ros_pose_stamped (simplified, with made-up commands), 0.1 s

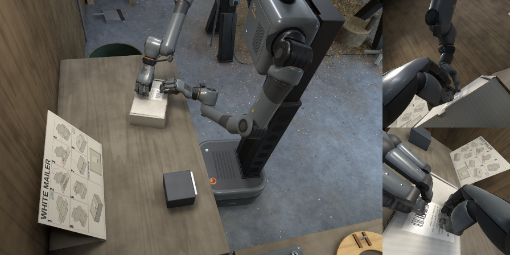R 543 -62 94, 2 0 -100, 45 89 1, 13, tips 18 31 122, 25 60 123, 6 62 124, -14 65 121. L 461 -58 111, 84 -18 -51, -50 11 -86, 18, tips 17 -30 124, 25 -64 124, 6 -64 124, -14 -64 120. Base. Camera 560 927 1105, -16 -59 -79, -99 13 10
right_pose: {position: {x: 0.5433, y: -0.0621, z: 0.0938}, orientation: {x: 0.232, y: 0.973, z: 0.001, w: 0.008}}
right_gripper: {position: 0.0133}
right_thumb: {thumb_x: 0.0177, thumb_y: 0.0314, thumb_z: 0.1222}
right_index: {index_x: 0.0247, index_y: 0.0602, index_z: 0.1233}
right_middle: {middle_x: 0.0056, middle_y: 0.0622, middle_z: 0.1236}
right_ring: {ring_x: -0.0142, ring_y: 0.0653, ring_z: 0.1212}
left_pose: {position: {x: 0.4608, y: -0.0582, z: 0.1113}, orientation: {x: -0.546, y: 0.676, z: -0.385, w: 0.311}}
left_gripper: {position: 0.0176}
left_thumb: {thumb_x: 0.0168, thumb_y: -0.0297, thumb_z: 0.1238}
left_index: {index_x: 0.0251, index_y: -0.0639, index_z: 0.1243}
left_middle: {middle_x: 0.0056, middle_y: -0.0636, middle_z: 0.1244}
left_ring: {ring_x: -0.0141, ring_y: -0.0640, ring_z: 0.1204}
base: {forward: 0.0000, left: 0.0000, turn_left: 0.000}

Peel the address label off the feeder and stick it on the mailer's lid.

right_pose: {position: {x: 0.5435, y: -0.0630, z: 0.0828}, orientation: {x: 0.232, y: 0.973, z: 0.003, w: 0.006}}
right_gripper: {position: 0.0031}
right_thumb: {thumb_x: 0.0177, thumb_y: 0.0391, thumb_z: 0.1205}
right_index: {index_x: 0.0241, index_y: 0.0579, index_z: 0.1225}
right_middle: {middle_x: 0.0056, middle_y: 0.0618, middle_z: 0.1235}
right_ring: {ring_x: -0.0145, ring_y: 0.0658, ring_z: 0.1212}
left_pose: {position: {x: 0.4633, y: -0.0583, z: 0.1096}, orientation: {x: -0.547, y: 0.676, z: -0.384, w: 0.310}}
left_gripper: {position: 0.0171}
left_thumb: {thumb_x: 0.0170, thumb_y: -0.0300, thumb_z: 0.1236}
left_index: {index_x: 0.0253, index_y: -0.0633, index_z: 0.1243}
left_middle: {middle_x: 0.0056, middle_y: -0.0634, middle_z: 0.1245}
left_ring: {ring_x: -0.0142, ring_y: -0.0641, ring_z: 0.1204}
base: {forward: 0.0000, left: 0.0000, turn_left: -0.001}
